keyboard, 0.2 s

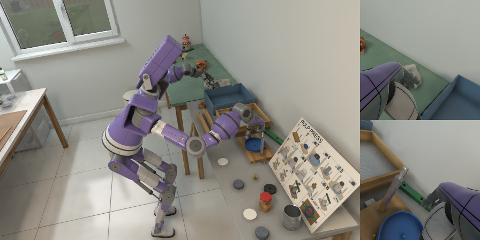R 306 889 1180, 1 100 0, 88 -1 47, 69, tips 15 -12 123, 15 101 125, 6 44 74, -10 40 67. L 127 856 1836, 59 77 -25, -38 0 -93, 96, tips 15 12 123, 21 -106 124, 4 -106 125, -13 -107 122. Base. Camera 998, -7 54 84, 99 12 0

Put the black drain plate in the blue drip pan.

R> a35 r5 s1 i3 e10 l2 x15 thumb 0 6 -1 index 0 -6 0
